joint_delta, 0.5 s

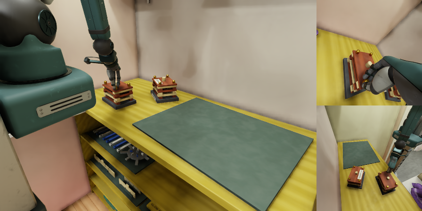R joints -29 39 126 -22 0, 477 249 121, 0 0 -100, 88 48 0, 6, tips 15 34 124, 25 54 125, 6 58 125. Torso joints 756. Base. Camera -106 -461 424, 72 55 -42, 60 -80 -1

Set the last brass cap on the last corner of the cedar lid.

R500497502502500511t500492500i500509501m500508500 B500500500
